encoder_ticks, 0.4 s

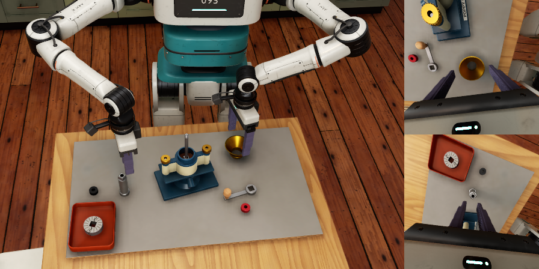R joints 85 47 -93 96 -94 84 -56, 485 -240 147, 0 0 -100, -97 -26 0, 32. L joints 97 27 -121 119 -98 63 20, 343 100 91, 0 0 -100, -95 -31 0, 103. Torso joints 387. Base. Camera 1342 -95 1254, -66 5 -75, 4 100 3
3015,2579,987,3136,979,3000,1412,32,3155,2359,676,3405,931,2764,2275,103,387,0,0,2048

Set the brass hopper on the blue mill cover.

3022,2594,956,3120,983,2972,987,32,3157,2360,677,3406,935,2765,2274,103,386,0,0,2048
